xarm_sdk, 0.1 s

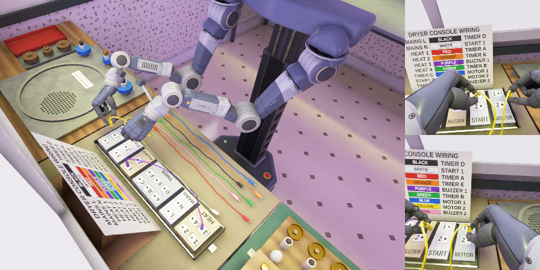R 622 -273 124, 14 54 -83, 96 -26 0, 0, tips 15 36 124, 16 57 126, 6 45 65, -10 42 58, -22 41 53. L 617 -160 152, 14 -52 -85, -97 -24 -2, 0, tips 13 -38 125, 18 -57 127, 7 -45 63, -10 -43 56, -22 -42 51. Base. Camera 883 437 920, -47 -41 -78, -71 70 7
right.set_servo_cartesian([622.3, -272.8, 123.7, -179.7, -33.8, 74.6])
right.set_gripper_position(0)
right.move_thumb(14.5, 35.7, 124.4)
right.move_index(16.0, 57.0, 126.3)
right.move_middle(6.3, 44.6, 64.7)
right.move_ring(-10.0, 42.1, 57.9)
right.move_little(-21.7, 41.5, 52.6)
left.set_servo_cartesian([617.2, -159.8, 152.3, -179.0, -32.3, -76.5])
left.set_gripper_position(0)
left.move_thumb(12.7, -37.9, 125.3)
left.move_index(18.4, -56.6, 126.8)
left.move_middle(6.5, -45.1, 63.0)
left.move_ring(-10.3, -43.0, 56.1)
left.move_little(-22.1, -41.5, 51.2)
base.move(0.0, 0.0, 0.0)

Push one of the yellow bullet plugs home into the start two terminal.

right.set_servo_cartesian([622.9, -272.3, 102.6, -179.7, -36.1, 74.3])
right.set_gripper_position(2)
right.move_thumb(15.6, 44.9, 121.5)
right.move_index(17.2, 48.2, 123.6)
right.move_middle(6.3, 44.4, 64.9)
right.move_ring(-9.9, 41.9, 58.0)
right.move_little(-21.2, 40.8, 52.8)
left.set_servo_cartesian([623.4, -176.2, 122.6, -178.8, -34.8, -76.3])
left.move_thumb(16.8, -58.0, 118.3)
left.move_index(19.3, -37.9, 119.2)
left.move_middle(6.5, -44.9, 63.2)
left.move_ring(-10.4, -43.2, 56.2)
left.move_little(-21.4, -41.5, 52.1)
base.move(0.0, 0.1, 0.0)
